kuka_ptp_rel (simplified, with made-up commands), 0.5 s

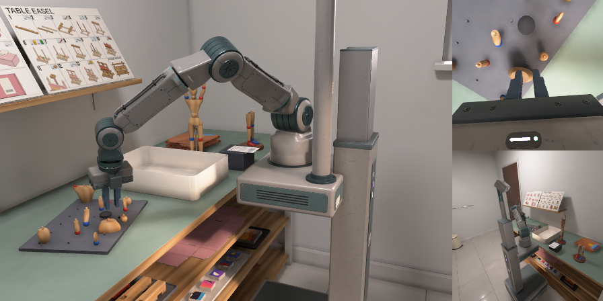R joints -76 54 -34 82 17 50 76, 447 465 87, 20 -14 -97, -53 -85 1, 18. Torso joints 481. Base. Camera -361 1367 564, 42 -86 -27, -90 -43 -3

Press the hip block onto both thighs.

PTP_REL {A1 0.59, A2 3.27, A3 0.77, A4 -4.06, A5 0.48, A6 0.83, A7 1.26}
